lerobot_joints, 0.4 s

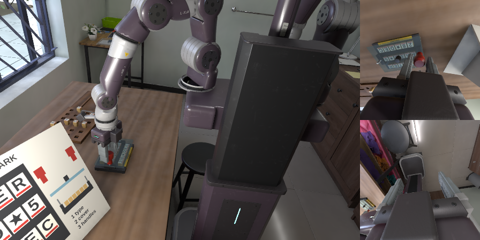R joints -5 -2 18 131 0 33 5, 306 -167 279, 0 0 -100, 0 -100 0, 94. L joints 123 7 80 70 1 23 125, -112 457 81, 1 0 -100, -93 36 0, 37. Torso joints 786. Base. Camera -739 223 661, 84 1 -54, 8 -99 10
{"right_j1.pos": -4.8, "right_j2.pos": -2.0, "right_j3.pos": 18.0, "right_j4.pos": 131.2, "right_j5.pos": 0.0, "right_j6.pos": 32.9, "right_j7.pos": 4.8, "right_grip.pos": 100, "left_j1.pos": 123.0, "left_j2.pos": 7.4, "left_j3.pos": 79.7, "left_j4.pos": 70.0, "left_j5.pos": 0.9, "left_j6.pos": 22.9, "left_j7.pos": 124.8, "left_grip.pos": 39, "t1.pos": 786.2, "forward.pos": 0.0, "left.pos": 0.0, "turn_left.pos": 0.0}

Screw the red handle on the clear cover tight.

{"right_j1.pos": -4.8, "right_j2.pos": -2.0, "right_j3.pos": 17.9, "right_j4.pos": 131.2, "right_j5.pos": 0.0, "right_j6.pos": 32.9, "right_j7.pos": 4.8, "right_grip.pos": 100, "left_j1.pos": 123.0, "left_j2.pos": 8.2, "left_j3.pos": 78.7, "left_j4.pos": 70.6, "left_j5.pos": 1.0, "left_j6.pos": 22.9, "left_j7.pos": 149.9, "left_grip.pos": 39, "t1.pos": 786.2, "forward.pos": 0.0, "left.pos": 0.2, "turn_left.pos": 0.0}
